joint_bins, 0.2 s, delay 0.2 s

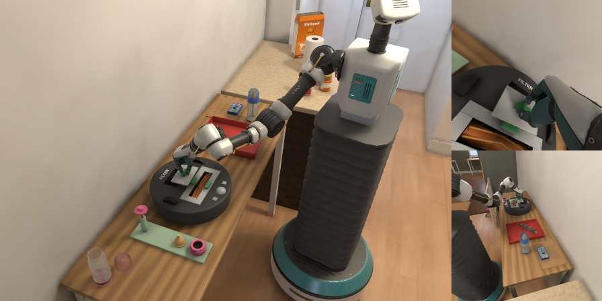R joints 43 19 58 -20 -87 67, 561 -504 125, 0 0 -100, 18 -98 0, 3, tips 15 32 125, 16 54 126, 7 45 63, -10 42 56, -22 42 51. Torso joints 424. Base. Camera 1420 232 1126, -66 -42 -62, -54 84 1

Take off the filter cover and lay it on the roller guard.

122 121 135 122 125 131 0 129 127 128 128 129 128 128 128 128 128 128 128 128 128 128 128 128 128 128
